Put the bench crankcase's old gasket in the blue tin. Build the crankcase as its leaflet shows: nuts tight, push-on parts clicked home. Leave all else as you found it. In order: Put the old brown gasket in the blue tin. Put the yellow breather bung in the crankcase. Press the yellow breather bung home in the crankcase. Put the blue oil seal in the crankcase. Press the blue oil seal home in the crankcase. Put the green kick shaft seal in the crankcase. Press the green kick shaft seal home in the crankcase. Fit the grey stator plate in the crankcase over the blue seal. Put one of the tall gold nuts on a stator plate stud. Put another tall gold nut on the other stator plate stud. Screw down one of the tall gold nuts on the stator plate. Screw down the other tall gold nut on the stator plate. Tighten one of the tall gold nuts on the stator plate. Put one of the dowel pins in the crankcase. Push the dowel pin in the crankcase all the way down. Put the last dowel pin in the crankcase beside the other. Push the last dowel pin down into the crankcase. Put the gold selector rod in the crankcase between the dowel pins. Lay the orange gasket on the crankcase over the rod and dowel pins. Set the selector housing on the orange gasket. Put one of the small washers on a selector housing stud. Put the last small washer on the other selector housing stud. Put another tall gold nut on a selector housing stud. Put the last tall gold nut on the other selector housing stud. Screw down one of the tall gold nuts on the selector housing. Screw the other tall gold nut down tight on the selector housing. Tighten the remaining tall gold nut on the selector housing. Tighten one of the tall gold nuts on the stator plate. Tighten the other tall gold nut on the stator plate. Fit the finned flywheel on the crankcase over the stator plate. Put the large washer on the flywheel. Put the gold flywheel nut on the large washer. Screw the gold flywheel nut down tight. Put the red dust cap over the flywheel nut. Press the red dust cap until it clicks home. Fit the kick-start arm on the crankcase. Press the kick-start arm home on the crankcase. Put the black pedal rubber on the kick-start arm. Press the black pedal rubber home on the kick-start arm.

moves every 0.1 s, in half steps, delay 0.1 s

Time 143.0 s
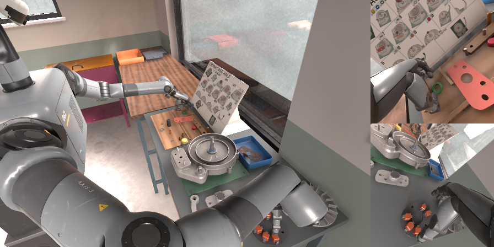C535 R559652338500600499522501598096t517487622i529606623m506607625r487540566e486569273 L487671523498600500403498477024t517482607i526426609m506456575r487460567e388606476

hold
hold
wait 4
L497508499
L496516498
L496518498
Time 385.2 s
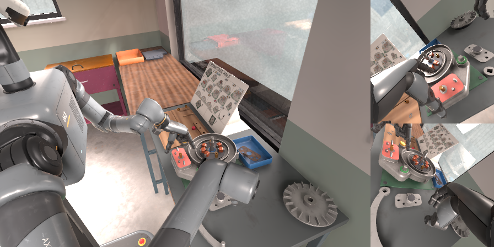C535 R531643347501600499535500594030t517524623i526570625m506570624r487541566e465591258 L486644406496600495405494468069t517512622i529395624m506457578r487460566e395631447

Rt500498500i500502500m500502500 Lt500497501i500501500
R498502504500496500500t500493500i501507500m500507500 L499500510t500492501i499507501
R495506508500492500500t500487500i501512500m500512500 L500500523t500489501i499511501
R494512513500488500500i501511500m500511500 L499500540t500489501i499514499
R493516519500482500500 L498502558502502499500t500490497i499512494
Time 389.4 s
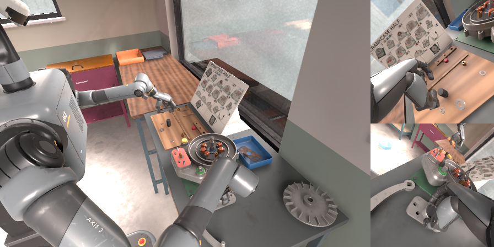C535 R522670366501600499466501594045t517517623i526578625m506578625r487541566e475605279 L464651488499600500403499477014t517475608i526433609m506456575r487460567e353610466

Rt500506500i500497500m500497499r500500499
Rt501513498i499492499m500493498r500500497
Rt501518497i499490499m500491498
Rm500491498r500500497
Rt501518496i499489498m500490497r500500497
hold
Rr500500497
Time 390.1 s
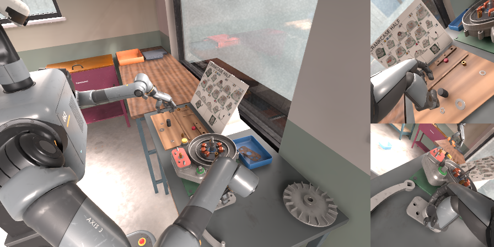C535 R522670366501600499466501594041t517519623i526576625m506576624r487541562e475605279 L464651488499600500403499477014t517475608i526433609m506456575r487460567e353610466

Rm500490498r500500497
R500496500
R500484500r500501497
R500468500
R501448502
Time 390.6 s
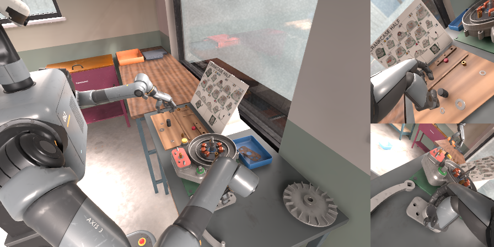C535 R522668366501600499466501594041t516518623i526576625m506576625r487541558e476604278 L464651488499600500403499477014t517475608i526433609m506456575r487460567e353610466

R500428500
R498410501i499491499r500501499
R498402501
R494410506500506500500
R490426513501512502500
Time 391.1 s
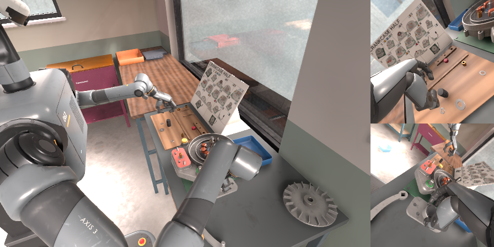C535 R522646366502600499466501594041t516519623i526576625m506576625r486543556e478596275 L464651488499600500403499477014t517475608i526433609m506456575r487460567e353610466

R482458520499522503500
R475482527500530500500e494498490
R472494531500534500500e490502487
R470496532501536502500e490506492
R470496532503536501500
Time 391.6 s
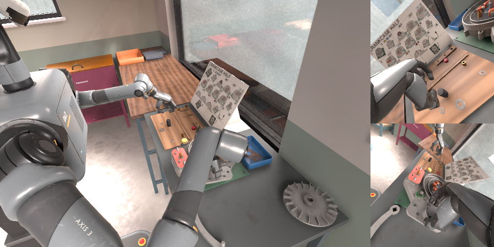C535 R516639373500600499491501600041t516519623i526576625m506576625r486543556e476596272 L464651488499600500403499477014t517475608i526433609m506456575r487460567e353610466

R470496532502536499500
R470494532500538500500
R470494532501538502500
R472496531501536502500t503518497i499490498
R471496529500536500500
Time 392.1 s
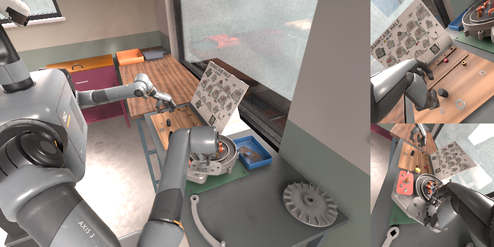C535 R508638381499600500526501596041t516519623i526576625m506576625r486543556e474602274 L464651488499600500403499477014t517475608i526433609m506456575r487460567e353610466

R472496531500538500500
R472494531502538499500
R472494531500536500500
R471494529501536502500
R472496531501536502500
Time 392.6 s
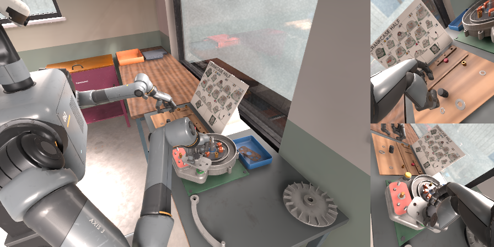C535 R500637390498600500558501581041t517518624i526575625m506576625r486543556e473611284 L464651488499600500403499477014t517475608i526433609m506456575r487460567e353610466

R472496531500536500500
R470494532500536500500
R470494532500536500500
R472496531500536500500
R471496529500534500500
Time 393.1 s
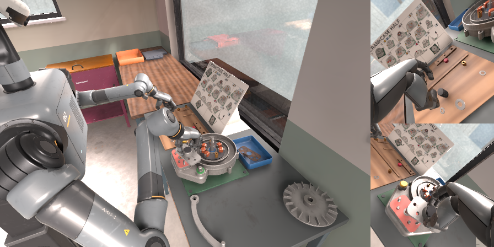C535 R493637398498600501583501556041t518518624i526575625m506576625r486543556e472619300 L464651488499600500403499477014t517475608i526433609m506456575r487460567e353610466

R474494526500528500500
R479498520500522500500t501519496
R487506513500514500500
R493514507500508500500
R497514502
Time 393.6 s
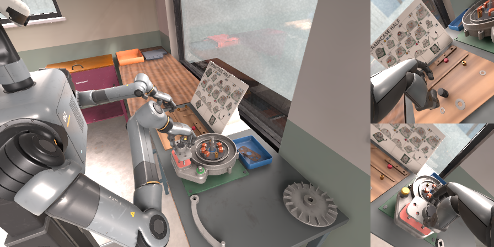C535 R487638404498600502593501537041t517518623i526575625m506576625r486543556e470622309 L464651488499600500403499477014t517475608i526433609m506456575r487460567e353610466

R498510501
R500504500
hold
hold
hold
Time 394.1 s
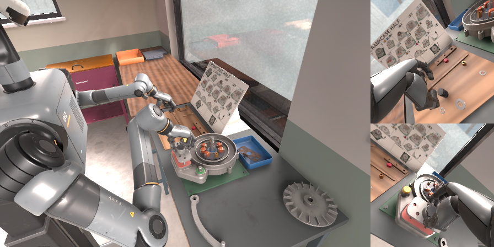C535 R487640405498600502593501536041t517518623i526575625m506576625r486543556e469623309 L464651488499600500403499477014t517475608i526433609m506456575r487460567e353610466

R499498498501502502500
R497502499
R495506503
R495508503
R496506500500502500500
R497504499
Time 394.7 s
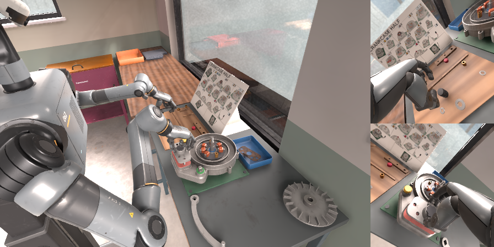C535 R486642405497600502593502535041t517518623i526575625m506576625r486543556e468623309 L464651488499600500403499477014t517475608i526433609m506456575r487460567e353610466

R500504500
R500506500
R500500500t501515497i499493499m500493498
R502496499t501515497m500494499
Rm500493499
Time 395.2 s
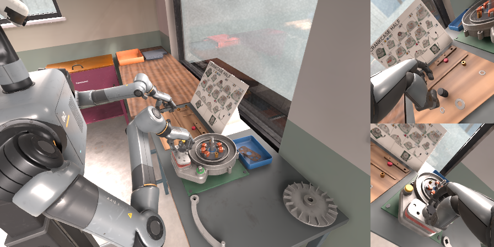C535 R486643405497600502594502535025t517526623i525567624m506569623r486543556e468624309 L464651488499600500403499477014t517475608i526433609m506456575r487460567e353610466

Rt501516496i500495499m500494499
Rt500509498i500498500m500496500r500500501
Ri500499500
R507506500t500502500i500501501m500500501r500499502
Rt500501501i500500501r500499503
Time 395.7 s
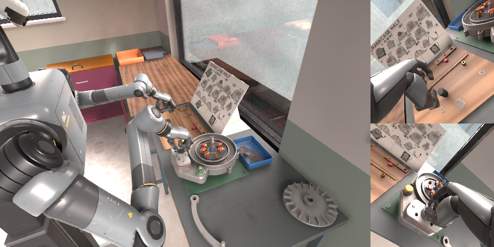C535 R486642405497600502594502535012t517533622i525562623m506562623r486543557e468624309 L464651488499600500403499477014t517475608i526433609m506456575r487460567e353610466

R502504499t500503499
Rt500505499i500498500m500499500
Rt500506498
Rt501506498i500498499m500498499
Rt501507498m500498499r500500499
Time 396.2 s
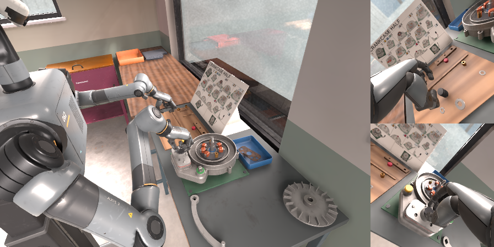C535 R486643405497600502594502535011t517533622i525560623m506561623r487542560e468624309 L464651488499600500403499477014t517475608i526433609m506456575r487460567e353610466

hold
Rt500501500i500504501m500504501r500500501
Rt500488502i501514502m500514502r500499505
Rt500480502i502519502m500519502r500499506
Rt499479501i502516501m500516501r500499505
Rt499485500r500499504
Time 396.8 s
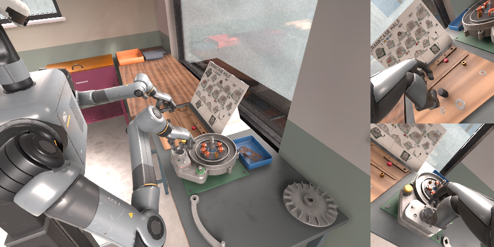C535 R486643405497600502594502535043t517517624i526577625m506578625r487541565e468624309 L464651488499600500403499477014t517475608i526433609m506456575r487460567e353610466

Rt500494500
Rt500499500r500500501
hold
hold
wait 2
R502488496t500506500i499494500m500494500 L493506504500496500500
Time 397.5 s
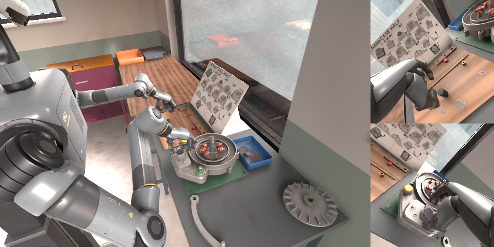C535 R486643405497600502594502535052t517512624i527580625m506581625r487540567e468624309 L464651488499600500403499477014t517475608i526433609m506456575r487460567e353610466

R510478489500498500500t500511500i499490500m500489500 L486514511500490500500
R523482472498494501500t500505500i500498500m500498500 L475524517500484500500
R536492452498488501500t500501500i500498500m500499500 L470532523502480499500
R549498435500486500500t500503500i500497500m500497500 L465538526502476499500
R558498422500484500500 L460544527500474500500
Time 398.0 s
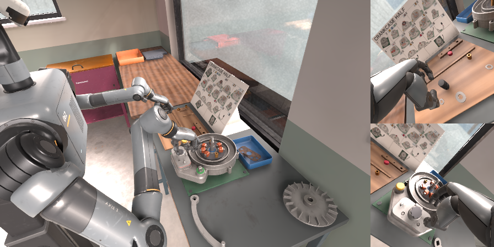C535 R494640395497600501591503542039t517519624i526574625m506575625r487540567e469621298 L457658493499600500408499462014t517475608i526433609m506456575r487460567e349613460

R560498418499482498500e496466406 L470548521500482500500
R562500417499482498500t500506499i500496499m500497499e492458406 L482548513500490500500
R564500416499482498500t501512497i499493498m500495498r500500497 L493540507
R565502415497482499500t500501500i500500499m500499500r500500501 L497530502501498502500
R565500415498482501500i500502501m500501501r500500501 L498518501
